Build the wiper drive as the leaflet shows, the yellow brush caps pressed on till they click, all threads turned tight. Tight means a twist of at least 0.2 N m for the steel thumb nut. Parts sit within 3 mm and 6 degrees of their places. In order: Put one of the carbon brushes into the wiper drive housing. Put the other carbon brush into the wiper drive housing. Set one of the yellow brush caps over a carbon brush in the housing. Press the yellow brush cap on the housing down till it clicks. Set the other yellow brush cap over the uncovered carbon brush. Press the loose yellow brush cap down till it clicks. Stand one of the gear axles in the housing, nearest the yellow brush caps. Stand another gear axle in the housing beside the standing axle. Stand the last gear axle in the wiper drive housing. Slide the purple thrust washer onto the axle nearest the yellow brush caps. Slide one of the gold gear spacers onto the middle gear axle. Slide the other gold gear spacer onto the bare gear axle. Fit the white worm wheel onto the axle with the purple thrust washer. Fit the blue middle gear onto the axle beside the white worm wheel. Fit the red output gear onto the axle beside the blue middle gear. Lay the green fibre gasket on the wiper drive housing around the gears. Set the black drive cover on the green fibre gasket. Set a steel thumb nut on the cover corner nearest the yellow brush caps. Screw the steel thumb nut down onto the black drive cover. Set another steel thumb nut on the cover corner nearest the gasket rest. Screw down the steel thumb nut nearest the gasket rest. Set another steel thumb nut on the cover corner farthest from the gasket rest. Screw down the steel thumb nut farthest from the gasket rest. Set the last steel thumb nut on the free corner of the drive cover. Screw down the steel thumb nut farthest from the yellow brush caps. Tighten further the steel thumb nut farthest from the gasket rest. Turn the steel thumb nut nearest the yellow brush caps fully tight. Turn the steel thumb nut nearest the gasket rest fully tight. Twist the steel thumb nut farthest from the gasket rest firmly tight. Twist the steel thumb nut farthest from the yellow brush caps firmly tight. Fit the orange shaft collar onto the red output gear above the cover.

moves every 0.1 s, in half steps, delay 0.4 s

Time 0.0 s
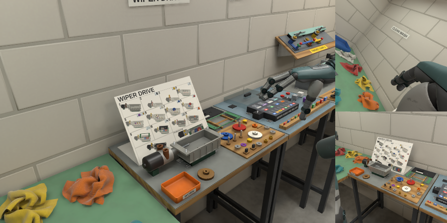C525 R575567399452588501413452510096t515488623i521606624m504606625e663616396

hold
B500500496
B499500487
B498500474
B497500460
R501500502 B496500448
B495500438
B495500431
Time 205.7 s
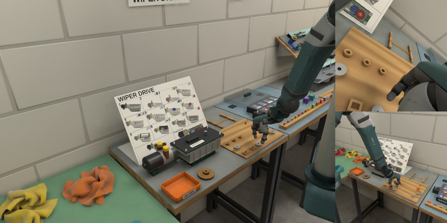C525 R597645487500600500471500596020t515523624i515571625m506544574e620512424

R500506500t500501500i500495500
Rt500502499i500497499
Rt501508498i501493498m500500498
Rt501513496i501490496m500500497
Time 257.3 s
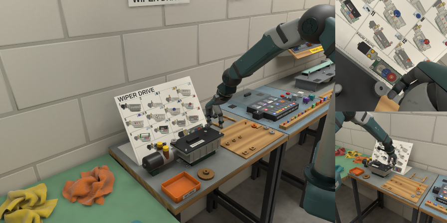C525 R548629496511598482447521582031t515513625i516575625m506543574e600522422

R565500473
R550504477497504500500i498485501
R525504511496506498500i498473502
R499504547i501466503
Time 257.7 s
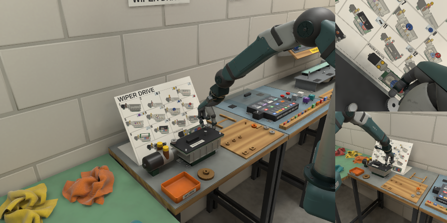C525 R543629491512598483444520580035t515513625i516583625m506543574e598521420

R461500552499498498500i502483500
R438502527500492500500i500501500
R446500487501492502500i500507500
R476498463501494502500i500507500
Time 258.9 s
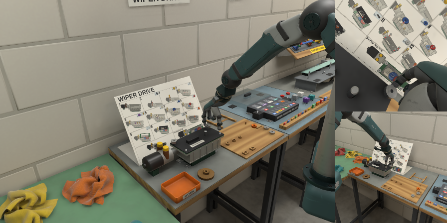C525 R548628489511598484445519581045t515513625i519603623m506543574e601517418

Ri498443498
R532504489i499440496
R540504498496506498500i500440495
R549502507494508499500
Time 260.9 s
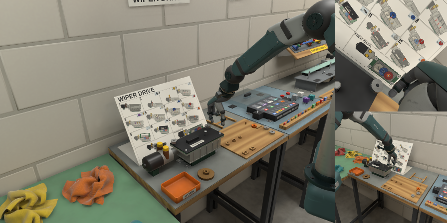C525 R552626494511598483449520583034t515513625i515580625m506544574e603518420

R534510510502510503500
R569518517505520507500t500507500i500495500
R594522521504526509500
R602526523504530509500t500506500i500495500
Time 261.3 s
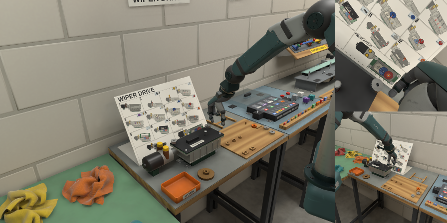C525 R552625494511598483449520583034t515513625i515580625m506544574e603517420

R606528525506530508500t500505500i500495500
R607528526506530508500t500504499i500495499m500500499
R609526525507530507500t501516497i502484497m500500497
R609528525507530507500t500504499i500495499m500500499
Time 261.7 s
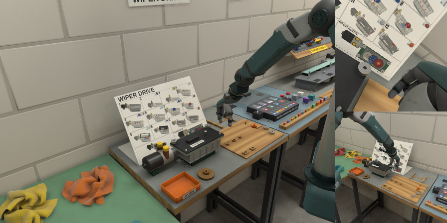C525 R564629497505599484458517589028t515518625i515576625m506544574e608516421

R608528524507530507500t501511498i501488498m500500498
R608528524507530507500t500493502i499507502m500500502
R609528525507528507500
R608528524509528506500
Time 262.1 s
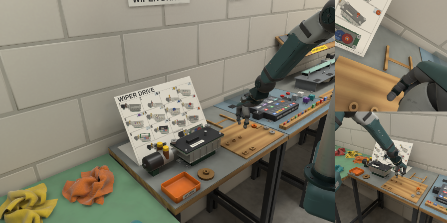C525 R582634502496599487476512596020t515523624i515571625m506543574e617515425

R597524522509526506500
R582520518508522504500
R551512510504512502500i500501500
hold
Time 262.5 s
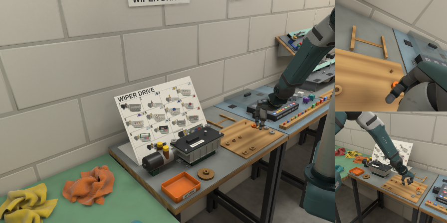C525 R607640508488599495499505600015t516526624i516568625m506543574e627517429

hold
hold
R503512500
R503524500t500507500i500494500
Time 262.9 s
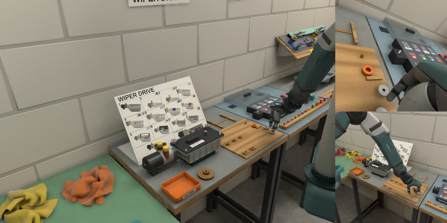C525 R622644512484599502514500599019t515523625i515571626m506543574e634520432

R502530499
R500526500t500507500i500494500
R500516500t500506500i500494500
R500506500t500503499i500496499
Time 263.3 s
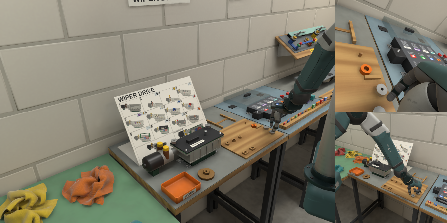C525 R623645512484599502514500599020t515523625i515571626m506543574e634521433

Rt500507497i501492497m500500498
Rt501512496i502487496m500500497
Rt501514496i502487496m500500497
Rm500500497
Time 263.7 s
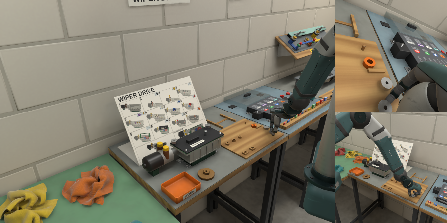C525 R623650512484599502514500599011t516529625i515566626m506543574e634524435

Rm500500497
Rm500500497
R500500500m500500497
R498502501
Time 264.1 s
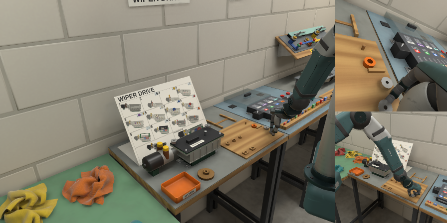C525 R623651512485599502514500599009t516530624i516564625m506544571e634524435

Rm500500497
hold
Rm500500497
hold
R495484496
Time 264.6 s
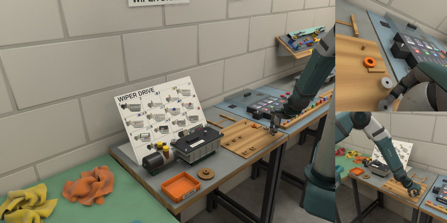C525 R623651512484599502514500599009t516530624i516564625m507544567e634525435

R487454492500498500500m500501499
R463440480502492499500
R433448462500486500500
R411462451500482500500
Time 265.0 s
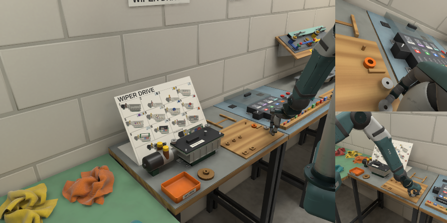C525 R623651512484599502514500599009t516530624i516564625m507544564e634525435

R401472448500480500500
R400476446500478500500
R399478445500478500500
R397478446498478501500
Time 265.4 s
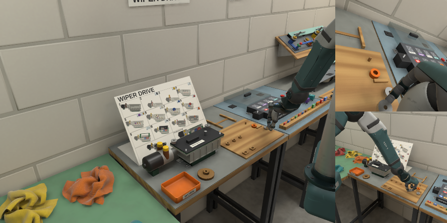C525 R615641507484599501508500600010t516530624i516564625m507545563e631516429

R396478444498478501500
R396478444500476500500
R398478443500476500500
R398478443498478501500
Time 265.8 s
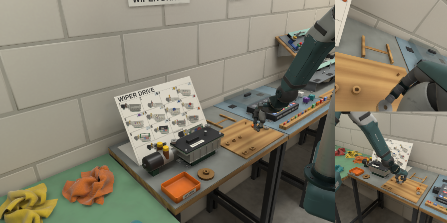C525 R596636497485599499493499600010t516530624i516564625m507545563e622510422

R396476444498478501500
R396478444500476500500
R398478443500476500500
R398476443500478500500
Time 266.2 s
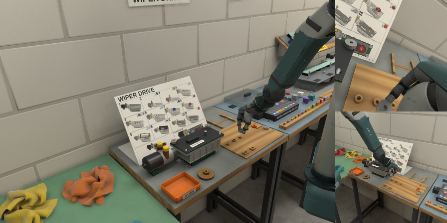C525 R575631485485599497476500597010t516530624i516564625m507545563e614507415

R398476443498478501500
R398478443500478500500
R399478442500478500500
R399482442500480500500
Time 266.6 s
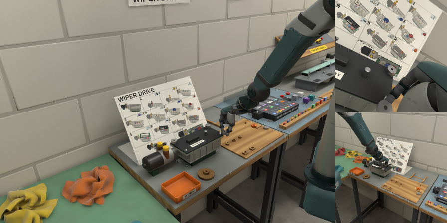C525 R554627474486599494460500592010t516530624i516564625m507545563e607505409

R398486443500480503500
R413506451501484502500
R443534465500488500500
R472544481
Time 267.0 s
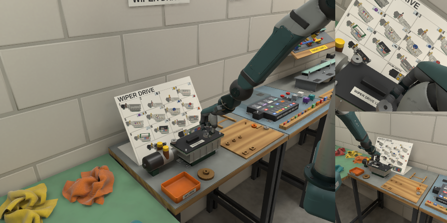C525 R534622463488599492446500584010t516530624i516564625m507545563e600504403

R490526493
R498506497
hold
hold
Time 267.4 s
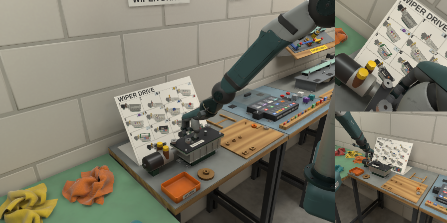C525 R517624453488599490436500577010t516530624i516564625m507545563e592508400

hold
hold
R501500502
R500502507500502500500
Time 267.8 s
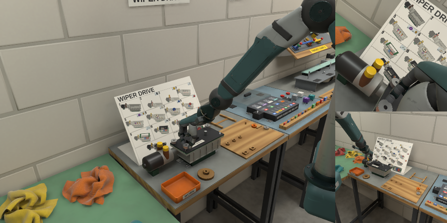C525 R516627452488599490436500577010t516530624i516564625m507545563e590510401

R499506506
R500508503
R500508500
R502510499
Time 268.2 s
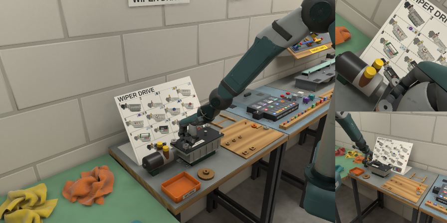C525 R516627453488599490436500577010t516530624i516564625m507545563e590510401

R502510499
R502510499
R500500500
hold
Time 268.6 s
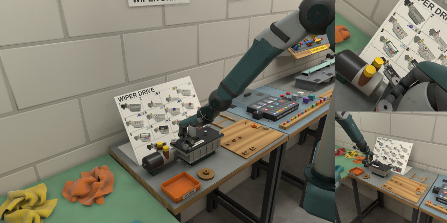C525 R515629453488599490436500577010t516530624i516564625m507545563e589512402

R500500500
hold
hold
hold
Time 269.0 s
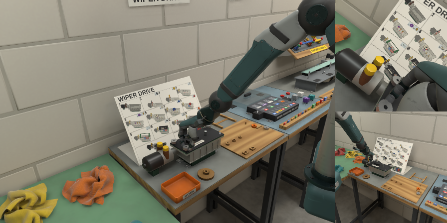C525 R516629453488599490436500577010t516530624i516564625m507545563e589512402

Rt500513497
Rt500506499i500494499
Rt500499500i500501500
Rt500498500i500502500
Rt500496500i500504500
Rt500488500i500511500m500499503
Rt500485500i500514500m500499507
Rt500489500m500498507
Ri500505500m500500506
Rm500500505
hold
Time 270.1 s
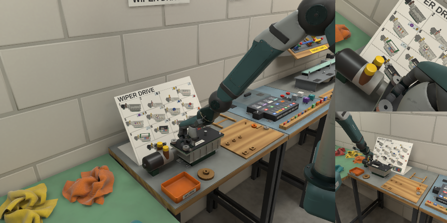C525 R515630453488599490436500577018t515524625i515570626m507544564e589512402

hold
hold
R500498500498496494500
R499496498498488484500
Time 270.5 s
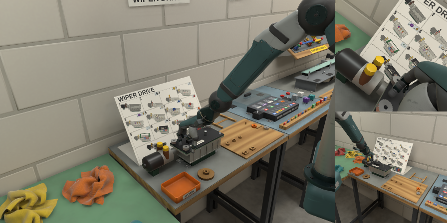C525 R515629453488599490436500577034t515513625i515580626m507543572e589512402

R496494498498480477500
R495494496497478475500
R495494496498478477500
R495496496499476478500
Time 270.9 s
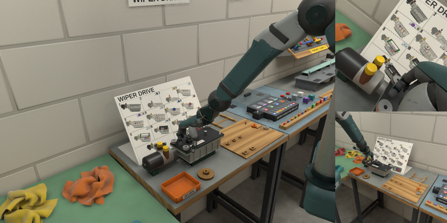C525 R516629453491599489435503576034t515513625i515580626m507543574e589512402

R497498485498480484500
R498502470499486491500
R522502472499496498500
R561500489500506500500
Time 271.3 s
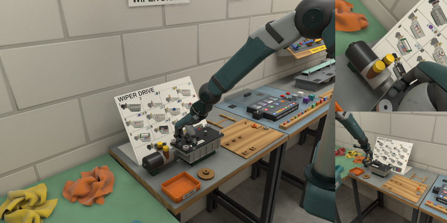C525 R515628453508599487426514566034t515513625i515580626m507543574e587514402

R573500495500508500500
R563504489499506498500i498490500
R532504504499504498500i499477501
R492502537499506498500i504473501
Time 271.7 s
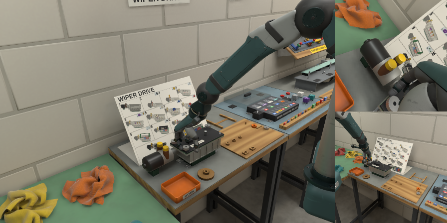C525 R518628448516598488422520559036t515513625i516584626m507543574e587513401

R452500547499502498500
R432502522499494498500i501501501
R443500482500490500500i500506501
R471498457501490502500
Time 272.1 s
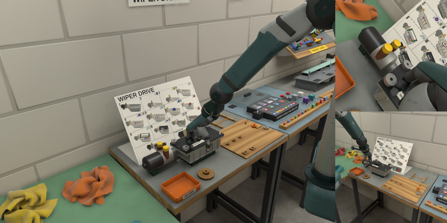C525 R527628449515598488424520562034t515513625i514581625m507543574e592509400

R518498463501496502500
R562500487500506500500
R574500496500508500500
R563504489499506498500
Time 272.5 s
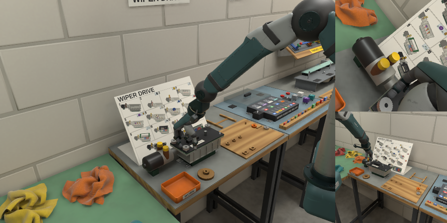C525 R516629452517598487423521560032t515513625i516577625m507543574e586515403

R532504504498504497500i499477501
R491502536499506498500i503474502
R452500547499502498500
R432504522499494498500i500501500
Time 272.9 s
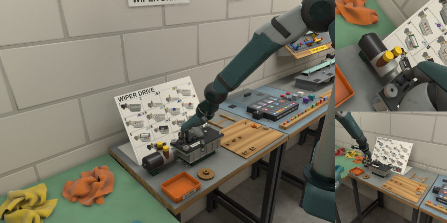C525 R522628448515598488423519560043t515513625i516599624m507543574e590510400

R444500484500490500500i500505500
R472498458501490502500i500506500
R518498463501496502500
R561500486500506500500
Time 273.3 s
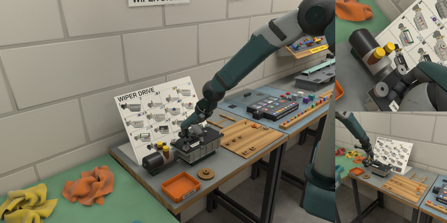C525 R521629454516598487425521562031t515513625i515574625m507543574e589512403

R573500495500508500500
R563502489499506498500i499490500
R532504504498504497500i500478502
R491502536499504498500i504476502
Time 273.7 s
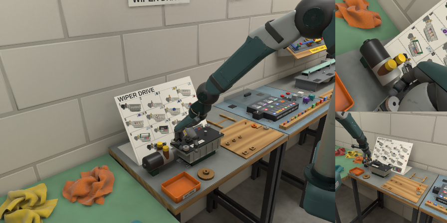C525 R518628448516598488421520559036t515513625i516584625m507543574e587513401

R452500547i502491500
R432502522499494498500i500501500
R444500484500490500500i500505500
R471498457501490502500
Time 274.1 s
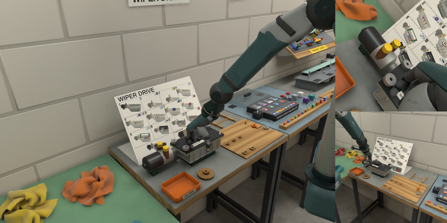C525 R527628449515598487424520562034t515513625i515580625m507543574e592509401

R518498463501498502500i500502500
R562498487500506500500
R573500495500508500500
R563504489i498490500
